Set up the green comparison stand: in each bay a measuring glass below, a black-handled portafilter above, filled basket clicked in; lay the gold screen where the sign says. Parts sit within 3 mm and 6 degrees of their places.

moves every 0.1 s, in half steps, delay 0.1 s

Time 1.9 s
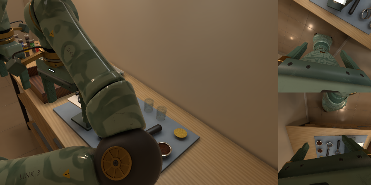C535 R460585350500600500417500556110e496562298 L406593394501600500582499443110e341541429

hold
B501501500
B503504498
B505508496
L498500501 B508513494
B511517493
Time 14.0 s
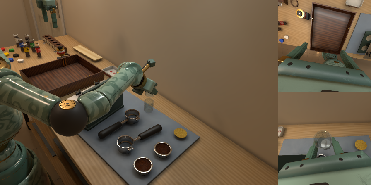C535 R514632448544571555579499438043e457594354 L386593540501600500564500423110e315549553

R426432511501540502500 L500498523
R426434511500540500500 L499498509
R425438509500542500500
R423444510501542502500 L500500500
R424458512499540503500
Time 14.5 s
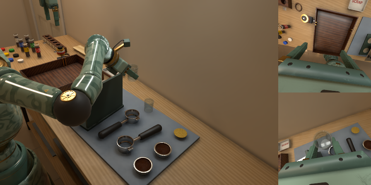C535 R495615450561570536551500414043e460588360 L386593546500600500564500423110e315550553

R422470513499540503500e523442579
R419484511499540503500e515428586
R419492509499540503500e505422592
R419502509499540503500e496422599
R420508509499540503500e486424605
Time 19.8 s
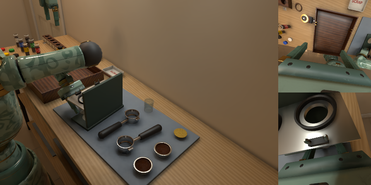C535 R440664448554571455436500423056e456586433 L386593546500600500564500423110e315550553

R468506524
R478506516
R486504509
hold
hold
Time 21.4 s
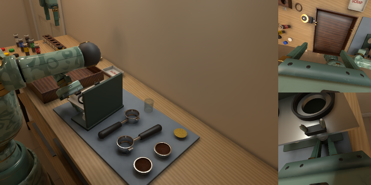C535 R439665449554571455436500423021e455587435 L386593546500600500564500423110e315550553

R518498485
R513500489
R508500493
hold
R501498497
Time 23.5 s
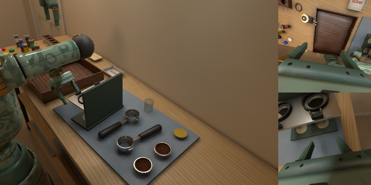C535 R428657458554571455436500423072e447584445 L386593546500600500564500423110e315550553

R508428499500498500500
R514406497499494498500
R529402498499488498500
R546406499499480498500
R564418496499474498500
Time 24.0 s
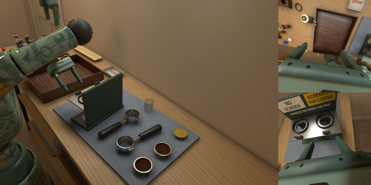C535 R432636458557571459441500419072e448568440 L386593546500600500564500423110e315550553

R575430497499468498500
R584440498499464498500
R589446499499462498500e518460407
R588450497499462498500e519472402
R588454497499460498500e518484400
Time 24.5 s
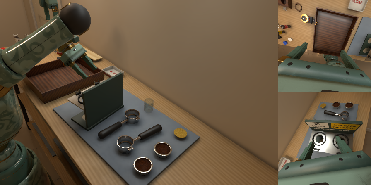C535 R453620457567571479470500405072e451550418 L386593546500600500564500423110e315550553

R586462497499460498500
R586472497499462498500
R588482497499462498500
R588490497499462498500
R586498497501460497500
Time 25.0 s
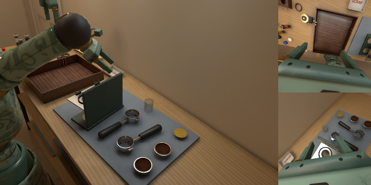C535 R476612457570571503505500400072e456551392 L386593546500600500564500423110e315550553

R583504496501460497500
R583516496499462498500
R582530497500462500500
R580548498500462500500
R576564494500462500500
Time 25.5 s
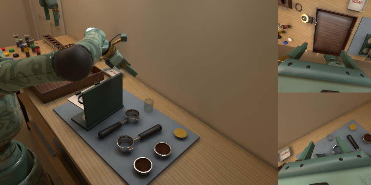C535 R498616456564571528540500408072e459564372 L386593546500600500564500423110e315550553

R568578495500466500500e504548475
R556588497502472499500e507544489
R540598499502480499500e509556497 Le500500500
R525600498500488500500e510554505
R511586496500494500500
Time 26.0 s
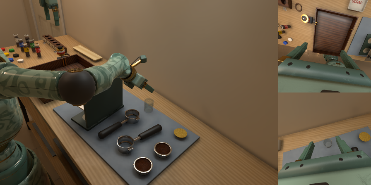C535 R513638456556571544562500422072e461578366 L386593546500600500564500423110e315550553

R502564499
R498540501
R500518500501500502500
hold
hold
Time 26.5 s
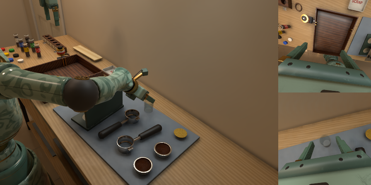C535 R514650455555571545563500423072e462585368 L386593546500600500564500423110e315550553

R498500501
hold
hold
hold
R501508502
R504520505
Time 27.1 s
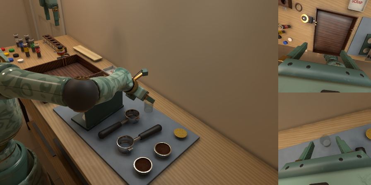C535 R514650456554571545563500423072e463585368 L386593546500600500564500423110e315550553

R507536508
R509548507
R510552509
R510550509
R507540508
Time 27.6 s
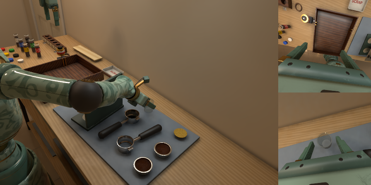C535 R516661458554571545563500423072e464590373 L386593546500600500564500423110e315550553

R505528507
R503516503
Re502498506
hold
hold
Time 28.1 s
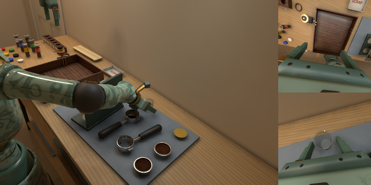C535 R518667459555571545563500423072e465593377 L386593546500600500564500423110e315550553

hold
R499500498500500500460
hold
hold
hold
R500496500
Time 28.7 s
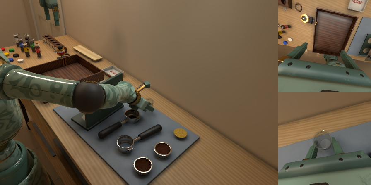C535 R518667459555571545563500423043e465593377 L386593546500600500564500423110e315550553

R500486500
R500472500
R499452498
R499438498
R497436499
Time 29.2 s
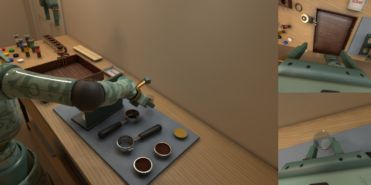C535 R518660459555571545563500423043e465590375 L386593546500600500564500423110e315550553

R500444500e497470491
R500462500e497476497
R500482500
R500494500
hold
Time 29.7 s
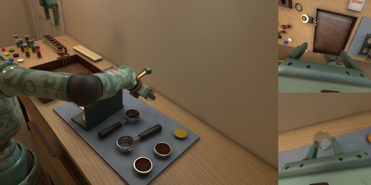C535 R518650459554571545563500423043e464584373 L386593546500600500564500423110e315549553

R500498500
hold
hold
hold
R496482501
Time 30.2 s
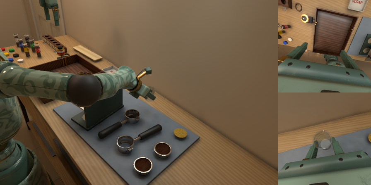C535 R518650459554571545563500423043e464584373 L386593546500600500564500423110e315549553

R492458501500504500500
R486428503500508500500
R480410505500512500500
R470402511500518500500e495454504 Le499500498
R456406513500524500500e495448517
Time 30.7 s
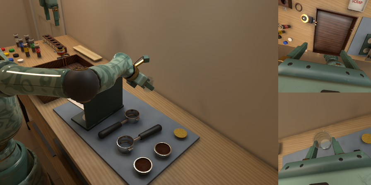C535 R514634460557571541558500419043e463579371 L386593546500600500564500423110e315549553

R445416517499530498500e496444531
R437426520500534500500
R431436522500538500500
R428444523500538500500
R425458522500538500500
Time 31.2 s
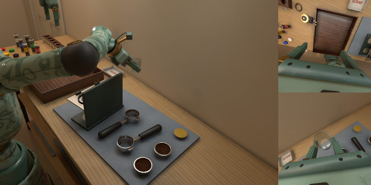C535 R499615465567571523532500405043e462565380 L386593546500600500564500423110e315550553

R425470522500540500500
R425486522500540500500
R426500524500540500500
R427512521501538502500
R427520521501538502500
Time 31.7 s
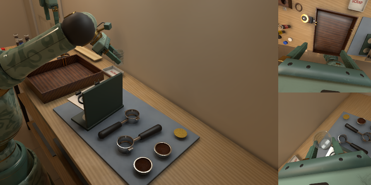C535 R480610470571570498497500400043e457553402 L386593546500600500564500423110e315550553

R424528520501538502500
R424534520500538500500
R424538520500538500500
R424538520501538502500
R426542519501536502500
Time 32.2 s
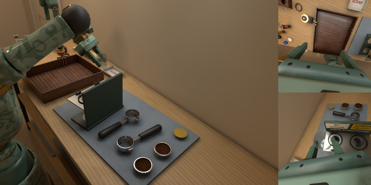C535 R461618476566570473462500408043e449553427 L386593546500600500564500423110e315550553

R428550519500534500500
R440562515500530500500
R453576510501524502500
R470590506501514502500
R482598504501508502500
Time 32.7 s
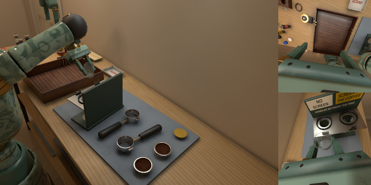C535 R445635480556570456438500422043e442565445 L386593546500600500564500423110e315550553

R492598501
R496592499
R500566500
R499544498
R499522498
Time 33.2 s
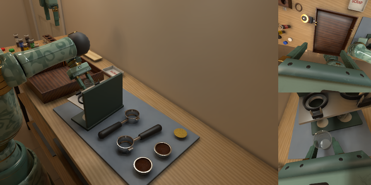C535 R444657481554570454436499423043e442583450 L386593546500600500564500423110e315550553

R497508499
R498500501
hold
hold
hold
R510502492
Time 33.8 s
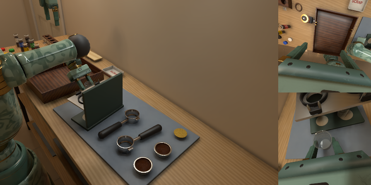C535 R444659481554571455437500423043e442586450 L386593546500600500564500423110e315550553

R519504483
R534506471
R545508465
R548510462
R544508463
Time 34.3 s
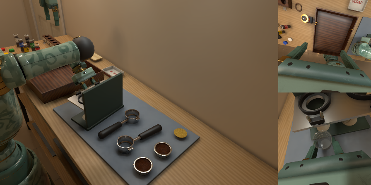C535 R452661474554571455436499423043e447586445 L386593546500600500564500423110e315550553

R540506469
R531504474
R519504483
R508506493
R501504497
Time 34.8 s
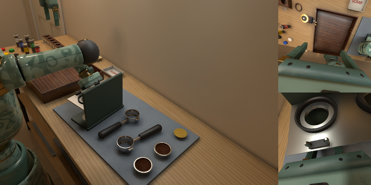C535 R460663468554571455437499423043e453586438 L386593546500600500564500423110e315550553

R499502498502500499513
hold
R500502500500500500500
hold
R496500501
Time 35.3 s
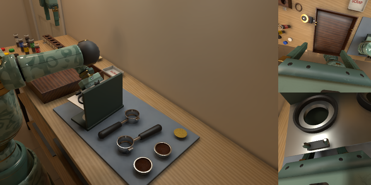C535 R460664468555571455437500423056e453587437 L386593546500600500564500423110e315550553

R486500509
R475502519
R466504525
R466504525
R477502519
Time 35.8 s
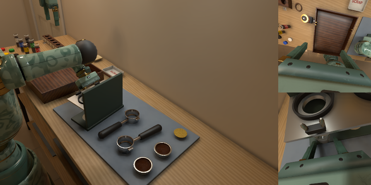C535 R455665472555571455437500423056e450588441 L386593546500600500564500423110e315550553

R486500509
R494500502
hold
R500500500500500500465
hold
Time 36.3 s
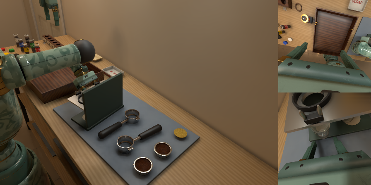C535 R452665474555571455437500423055e448589444 L386593546500600500564500423110e315550553

hold
hold
R501498497
R509498490
R520498485
R525500481
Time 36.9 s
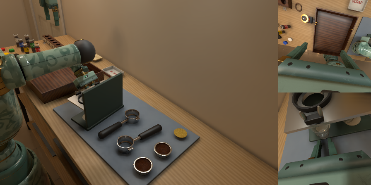C535 R453665473555571455437500423021e449588444 L386593546500600500564500423110e315550553

R524500479
R522498479
R521498482
R518498485
R515500488
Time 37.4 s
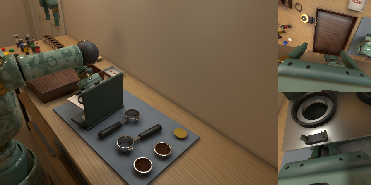C535 R459665468555571455437500423021e453587438 L386593546500600500564500423110e315550553

R508500493
R502500495
hold
hold
hold
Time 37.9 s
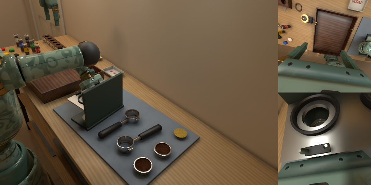C535 R462665467555571455437500423021e454587436 L386593546500600500564500423110e315550553

R481492513
R461484528500500500540
R445476543500500500540
R440472546500500500539
R448472539
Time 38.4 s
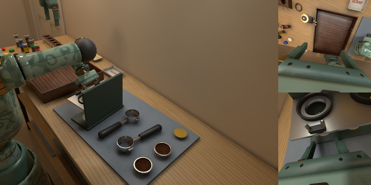C535 R453662473555571455437500423064e450586442 L386593546500600500564500423110e315550553

R460478531
R475486519
R488494508
hold
R500498500
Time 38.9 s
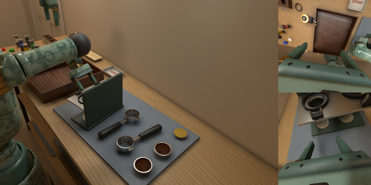C535 R446658479555571455437500423072e443584449 L386593546500600500564500423110e315550553

hold
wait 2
R508502493496500495494
R518506485492500488500
R530510477485500482500
R540512469479500476500
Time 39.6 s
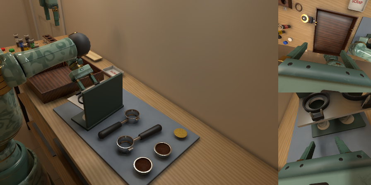C535 R448658478557567453436500423066e443584450 L386593546500600500564500423110e315550553

R543512466477502472500
R540510469480500473500
R533508474484500478500
R523506481486500484500
R513504489492500490500
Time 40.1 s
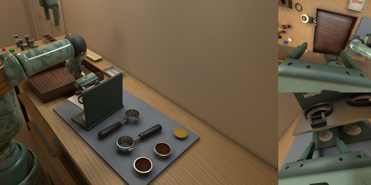C535 R458661470569543442436500423066e438588454 L386593546500600500564500423110e315550553

R505500496496500495500
R501498497
hold
R499500498
hold
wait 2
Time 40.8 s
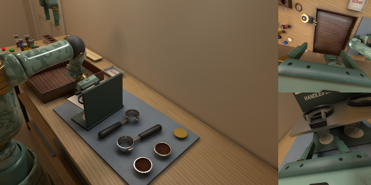C535 R460662469571537440436500423066e436589456 L386593546500600500564500423110e315550553

R508498493
R516498484
R525500474
R532500470
R531500472
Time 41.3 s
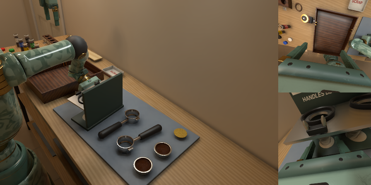C535 R464662465571537440436500423066e439588453 L386593546500600500564500423110e315550553

R522500479
R513500489
R507500495
hold
hold
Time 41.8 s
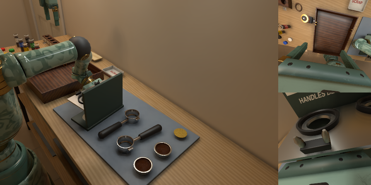C535 R469662461571537440436500423066e443588450 L386593546500600500564500423110e315550553

R498498501500500500467
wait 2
R499500498
hold
R497498499
R497496497
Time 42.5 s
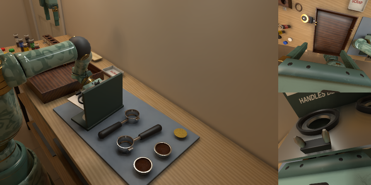C535 R468662461571537440436500423043e443588450 L386593546500600500564500423110e315550553

R495496498
R495500498
hold
hold
R500500500
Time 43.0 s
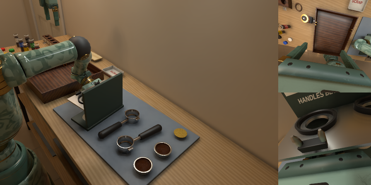C535 R468662461571537440436500423043e443587450 L386593546500600500564500423110e315550553

hold
hold
R500500500500498500517
hold
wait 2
R489498506
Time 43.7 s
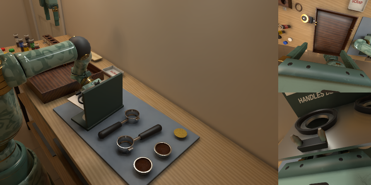C535 R468662461572537441436500423060e443588450 L386593546500600500564500423110e315550553

R476496517
R464496525
R463496528
R468496524
R475498519
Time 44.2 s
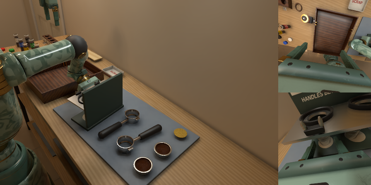C535 R462662466572537441436500423060e438588454 L386593546500600500564500423110e315550553

R485498512
R491500505
hold
hold
R499498498
